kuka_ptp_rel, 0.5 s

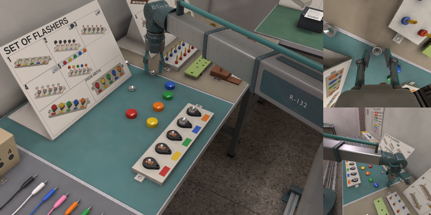R joints 26 85 175 172 0 -85 34, 774 -349 28, 0 0 -100, -87 -50 0, 40. Torso joints 623. Camera 213 649 771, 35 -69 -63, -86 -50 6

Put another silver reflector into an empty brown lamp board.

PTP_REL {A1 0.02, A2 -0.25, A3 -0.1, A4 -0.2, A5 0.00, A6 0.25, A7 -0.02}
